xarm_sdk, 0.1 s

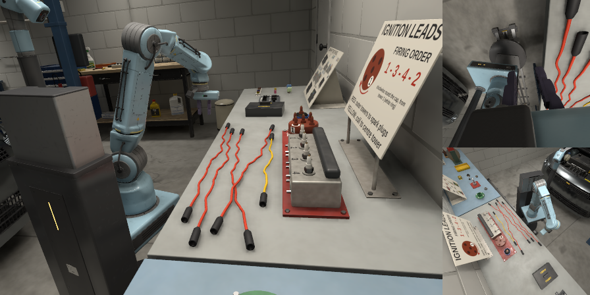R 429 -90 99, -8 4 -100, 31 -95 -6, 30. Base. Camera -602 -761 409, 81 46 -37, 46 -88 -9
arm.set_servo_cartesian([429.3, -89.6, 98.8, -176.3, 3.8, 18.4])
arm.set_gripper_position(349)
base.move(0.0, 0.0, 0.0)

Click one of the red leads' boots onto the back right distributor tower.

arm.set_servo_cartesian([427.6, -98.1, 98.8, -175.3, 5.6, 9.5])
base.move(-0.2, -0.1, 0.0)
